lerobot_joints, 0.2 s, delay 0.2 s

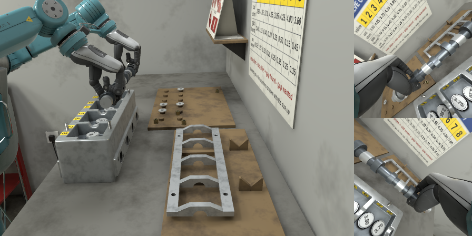R joints 119 31 -83 87 74 -82 51, 625 -128 202, 0 -1 -100, 99 12 0, 0, tips 16 40 121, 17 53 122, 6 45 63. L joints 125 36 -91 98 75 -86 68, 592 158 201, 0 0 -100, -99 -11 0, 3, tips 16 -33 123, 16 -57 125, 7 -45 63. Torso joints 203. Base. Camera 879 -782 430, -14 92 -38, 99 13 -4
{"right_j1.pos": 118.6, "right_j2.pos": 30.7, "right_j3.pos": -83.0, "right_j4.pos": 87.5, "right_j5.pos": 74.4, "right_j6.pos": -82.3, "right_j7.pos": 50.7, "right_grip.pos": 0, "right_thumb_x.pos": 15.9, "right_thumb_y.pos": 39.9, "right_thumb_z.pos": 121.3, "right_index_x.pos": 17.2, "right_index_y.pos": 53.2, "right_index_z.pos": 122.2, "right_middle_x.pos": 6.5, "right_middle_y.pos": 45.4, "right_middle_z.pos": 63.0, "left_j1.pos": 125.5, "left_j2.pos": 36.1, "left_j3.pos": -90.6, "left_j4.pos": 98.5, "left_j5.pos": 75.3, "left_j6.pos": -86.0, "left_j7.pos": 68.5, "left_grip.pos": 3, "left_thumb_x.pos": 15.5, "left_thumb_y.pos": -33.1, "left_thumb_z.pos": 123.3, "left_index_x.pos": 16.1, "left_index_y.pos": -56.5, "left_index_z.pos": 124.6, "left_middle_x.pos": 6.9, "left_middle_y.pos": -45.3, "left_middle_z.pos": 62.6, "t1.pos": 203.2, "forward.pos": 0.0, "left.pos": 0.0, "turn_left.pos": 0.0}

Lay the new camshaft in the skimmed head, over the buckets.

{"right_j1.pos": 118.6, "right_j2.pos": 30.7, "right_j3.pos": -82.9, "right_j4.pos": 87.2, "right_j5.pos": 74.5, "right_j6.pos": -82.1, "right_j7.pos": 50.6, "right_grip.pos": 0, "right_thumb_x.pos": 22.4, "right_thumb_y.pos": 65.5, "right_thumb_z.pos": 108.0, "right_index_x.pos": 21.4, "right_index_y.pos": 31.8, "right_index_z.pos": 110.8, "right_middle_x.pos": 6.5, "right_middle_y.pos": 44.8, "right_middle_z.pos": 63.0, "left_j1.pos": 125.5, "left_j2.pos": 35.7, "left_j3.pos": -90.5, "left_j4.pos": 98.0, "left_j5.pos": 75.5, "left_j6.pos": -86.2, "left_j7.pos": 68.3, "left_grip.pos": 0, "left_thumb_x.pos": 19.4, "left_thumb_y.pos": -58.2, "left_thumb_z.pos": 113.3, "left_index_x.pos": 21.1, "left_index_y.pos": -32.5, "left_index_z.pos": 112.7, "left_middle_x.pos": 6.8, "left_middle_y.pos": -45.3, "left_middle_z.pos": 62.5, "t1.pos": 203.5, "forward.pos": -73.5, "left.pos": 19.6, "turn_left.pos": 0.0}
